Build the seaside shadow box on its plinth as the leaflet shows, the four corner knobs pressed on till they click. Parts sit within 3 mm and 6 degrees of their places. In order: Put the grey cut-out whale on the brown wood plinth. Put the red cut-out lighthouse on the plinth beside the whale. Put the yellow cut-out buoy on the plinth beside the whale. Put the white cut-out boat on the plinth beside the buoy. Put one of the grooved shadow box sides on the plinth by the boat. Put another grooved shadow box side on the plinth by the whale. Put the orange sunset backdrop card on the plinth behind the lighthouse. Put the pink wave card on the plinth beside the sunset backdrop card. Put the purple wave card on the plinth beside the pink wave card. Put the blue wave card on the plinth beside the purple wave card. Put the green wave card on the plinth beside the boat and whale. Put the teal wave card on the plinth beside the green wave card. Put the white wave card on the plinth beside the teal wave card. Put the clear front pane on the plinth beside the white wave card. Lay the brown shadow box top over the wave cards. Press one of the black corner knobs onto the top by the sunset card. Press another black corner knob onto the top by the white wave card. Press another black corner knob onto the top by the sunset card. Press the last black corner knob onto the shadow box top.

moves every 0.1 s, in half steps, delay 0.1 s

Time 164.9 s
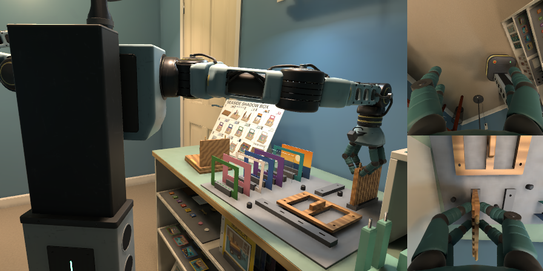C512 R619562434500600500447500585008t519489630i519513630m481512631r481488631e553504394 L335516518500600500600500492112t519566631i519434631m481434631r481566631e310481448

R463446524500502500500
R443436537
R424434550e487502481
R410436561500502502500e490504486
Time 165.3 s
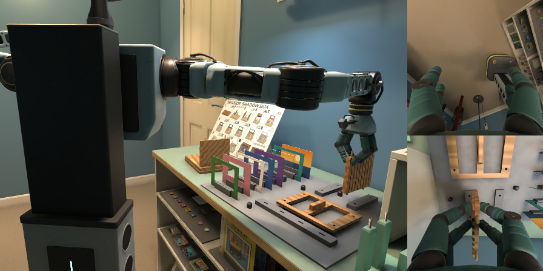C512 R611552439501600500448501585008t519489630i519513630m481512631r481488630e551502391 L335516518500600500600500492112t519566631i519434631m481434631r481566631e310480448

R402438570500504502500
R397442573500504502500e499484496
R393444576e502474500
R393444576500502502500e506460509 Le500502502
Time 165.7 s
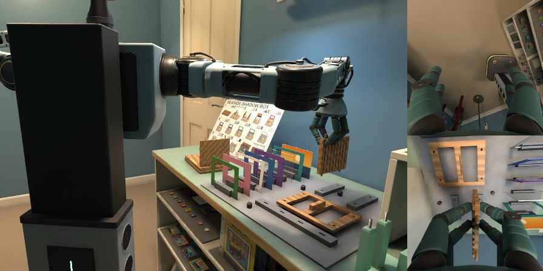C512 R594542451501600500449501586008t519489630i519513630m481512631r481488630e550501390 L335516518500600500600500492112t519566631i519434631m481434631r481566631e310480448

R394446578500504502500e514464521
R394452580e518462531
R393460582503504503500e523474542
R393468582e525480551
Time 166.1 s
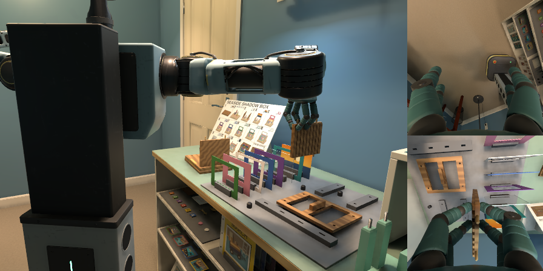C512 R576534465501600500451501587008t519489630i519513630m481512631r481488630e553494394 L335516518500600500600500492112t519566631i519434631m481434631r481566631e310480448

R391474585501504504500e530492565
R392480587e534498578
R390484589500504502500e535506590
R391486591
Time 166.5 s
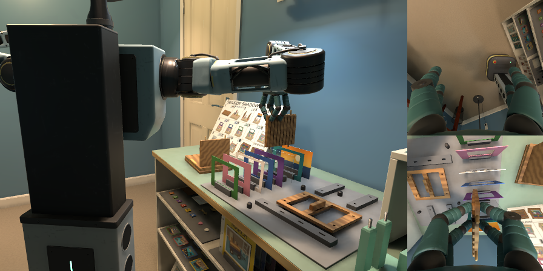C512 R558530480501600499453501588008t519489630i519513630m481512631r481488630e558494406 L335516518500600500600500492112t519566631i519434631m481434631r481566631e310481448

R393486591502504501500
R393486592502504501500
R393486592
R394486594502504501500
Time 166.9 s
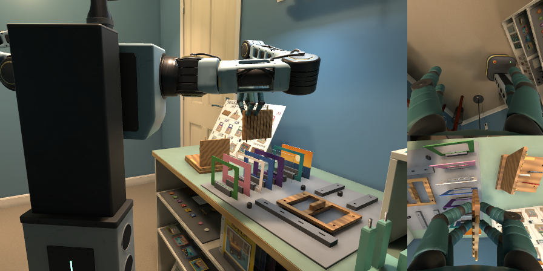C512 R540528496501600499455501589008t519489630i519513630m481512631r481488630e562495427 L335516518500600500600500492112t519566631i519434631m481434631r481566631e310481448

R396488594
R396492594502504501500e472506635
R398500595e460502631
R398510595502504500500e453502625
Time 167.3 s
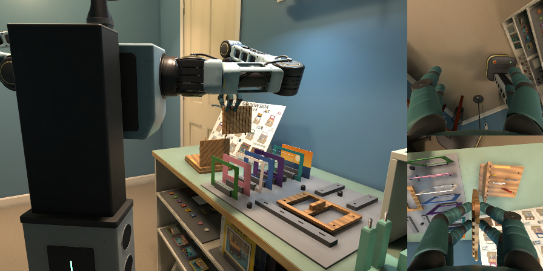C512 R522527512500600499457501590008t519489630i519513630m481512631r481488630e558497450 L335516518500600500600500492112t519566631i519434631m481434631r481566631e310481448

R400522595e445506617
R402532594502504501500e438508608
R406540593
R409548591502504501500
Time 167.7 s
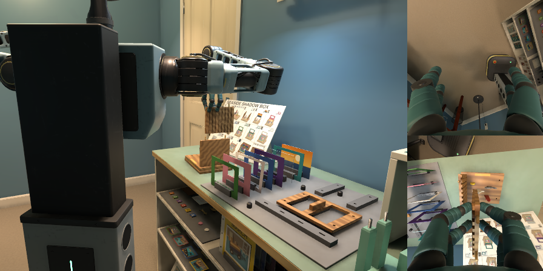C512 R506531529500600499459501591008t519489630i519513630m481512631r481488630e548498470 L335516518500600500600500492112t519566631i519434631m481434631r481566631e310481448

R417560582
R429572571
R446582555504502499500
R462588538t500509497i500484493r500516493
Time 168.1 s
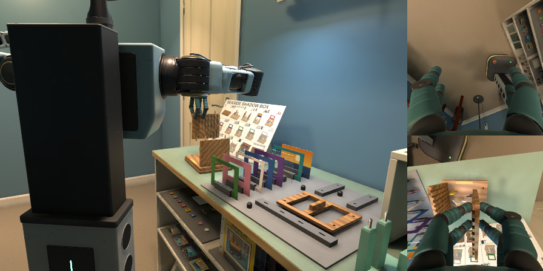C512 R493543542500600498460502592008t519489630i519513630m481512631r481488630e537502481 L335516518500600500600500492112t519566631i519434631m481434631r481566631e310481448

R479580522
R490568511
R499544502
R500526500
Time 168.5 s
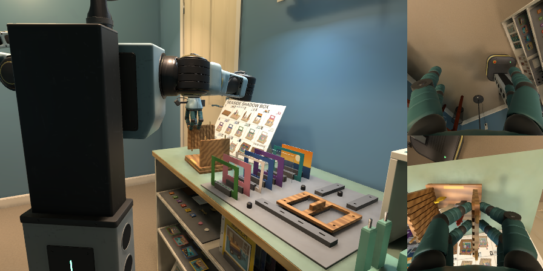C512 R490554545501600499461501592008t519489631i519513630m481512631r481488631e534506483 L335516518500600500600500492112t519566631i519434631m481434631r481566631e310481448

hold
hold
hold
hold
hold
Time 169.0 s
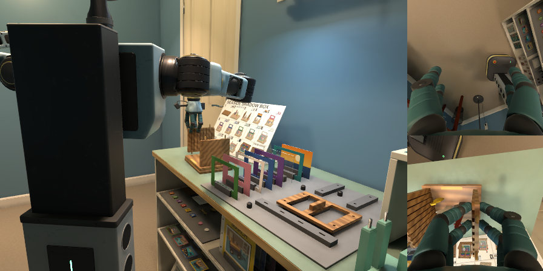C512 R490557546500600500461500592008t519489631i519513630m481512631r481488631e534507483 L335516518500600500600500492112t519566631i519434631m481434631r481566631e310481448

hold
R504498499
R506498499
hold
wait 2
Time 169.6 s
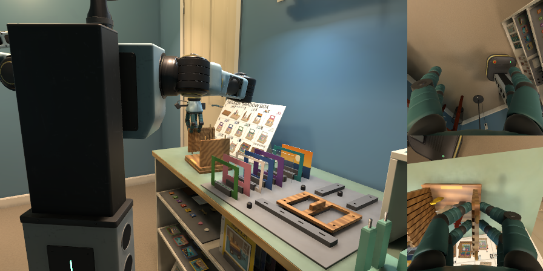C512 R490557546500600500461500592008t519489631i519513630m481512631r481488631e534507483 L335516518500600500600500492112t519566631i519434631m481434631r481566631e310481448

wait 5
R499502496
R499506494502500500500
R499510494
R501512496
R501512498
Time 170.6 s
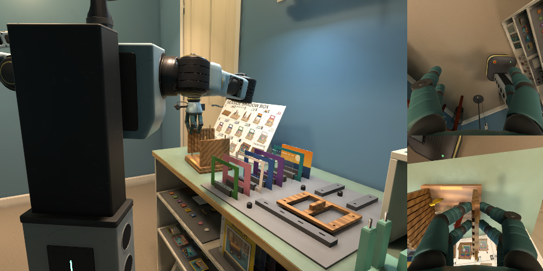C512 R490558545501600501461500592008t519489631i519513630m481512631r481488631e534508483 L335516518500600500600500492112t519566631i519434631m481434631r481566631e310481448

R501512498
R501510498
Re502494500
R501504498
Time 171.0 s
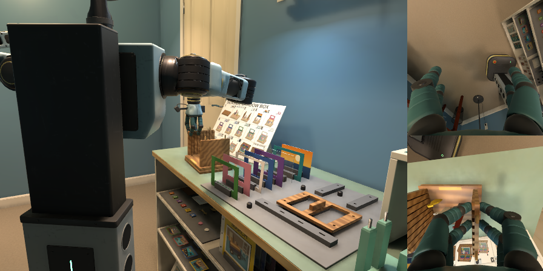C512 R490560545501600500461500592008t519489631i519513630m481512631r481488631e534508482 L335516518500600500600500492112t519566631i519434631m481434631r481566631e310481448

R501500498
hold
hold
R501502498
R501504498
